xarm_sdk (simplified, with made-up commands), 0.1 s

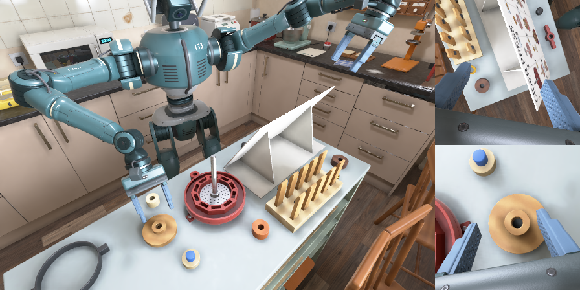R 555 -256 86, 55 7 -83, 12 -99 -1, 69. L 513 379 388, -11 -37 -92, -96 29 0, 87. Base. Camera 967 -249 617, -71 32 -63, 42 91 -2
right.set_servo_cartesian([554.6, -256.2, 85.8, -179.5, -33.5, 6.5])
right.set_gripper_position(536)
left.set_servo_cartesian([513.4, 378.7, 387.6, 179.9, -22.7, -106.9])
left.set_gripper_position(672)
base.move(0.0, 0.0, 0.0)

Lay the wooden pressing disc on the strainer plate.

right.set_servo_cartesian([562.4, -263.7, 83.4, -179.7, -33.1, 5.2])
left.set_servo_cartesian([540.0, 401.9, 333.3, 180.3, -27.0, -92.2])
base.move(-0.1, -0.2, 0.0)
